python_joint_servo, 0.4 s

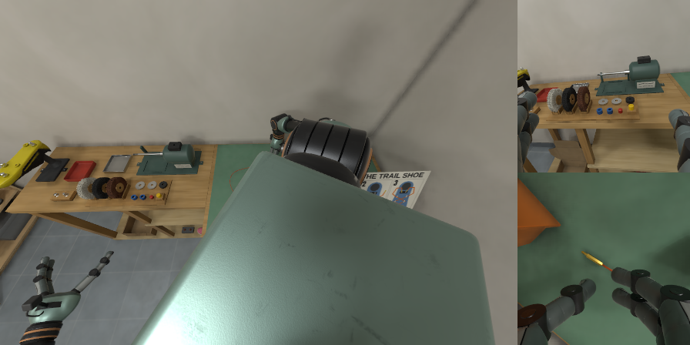R joints -8 53 53 64 -62 -115, 287 -669 863, -1 0 -100, 14 99 0, 15, tips 0 -16 146, 12 16 147, -12 16 147. L joints 5 12 87 86 -53 -1, 589 133 1075, 62 -76 -19, -78 -59 -20, 126, tips 0 75 145, 12 -74 147, -12 -74 147. Torso joints 901. Base. Head -62 57. Camera 85 -64 1649, 25 -48 -84, -89 -46 0
right.servo_j([-0.140, 0.934, 0.922, 1.115, -1.087, -2.005])
right.gripper.move(0.015)
right.move_thumb(0.000, -0.016, 0.146)
right.move_index(0.012, 0.016, 0.147)
right.move_middle(-0.012, 0.016, 0.147)
left.servo_j([0.083, 0.205, 1.517, 1.509, -0.922, -0.022])
left.gripper.move(0.126)
left.move_thumb(0.000, 0.075, 0.145)
left.move_index(0.012, -0.074, 0.147)
left.move_middle(-0.012, -0.074, 0.147)
torso.move(0.901)
base.move(0.000, 0.000, 0.000)
head.move(-1.089, 0.998)

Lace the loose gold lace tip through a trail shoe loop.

right.servo_j([0.091, 0.811, 0.567, 1.023, -1.012, -2.216])
right.move_thumb(0.000, -0.017, 0.146)
right.move_index(0.012, 0.015, 0.147)
right.move_middle(-0.012, 0.015, 0.147)
head.move(-1.087, 0.999)
